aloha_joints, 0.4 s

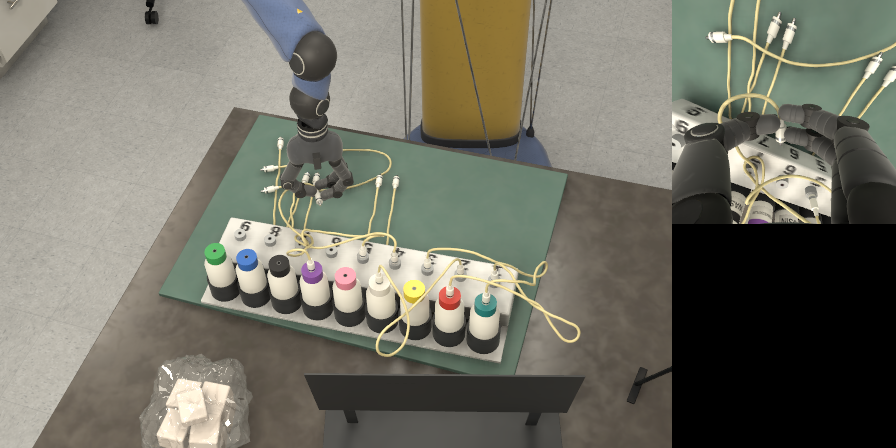R joints 107 39 -125 92 -66 10 38, 838 -327 90, 2 -3 -100, -24 97 -3, 0, tips 0 -16 159, 15 3 160, -15 11 160. Torso joints 786. Base. Camera 2120 -38 1548, -63 -13 -77, -10 99 -8
[1.865, 0.675, -2.174, 1.601, -1.158, 0.181, 0.664, 0.00, 0.000, -0.016, 0.159, 0.015, 0.003, 0.160, -0.015, 0.011, 0.160, 0.786, 0.000, 0.000, 0.000]

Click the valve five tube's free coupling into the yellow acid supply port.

[1.969, 0.672, -2.195, 1.677, -1.147, 0.147, 0.404, 0.00, 0.000, -0.008, 0.155, 0.015, -0.003, 0.157, -0.015, 0.004, 0.157, 0.785, 0.000, 0.000, 0.000]
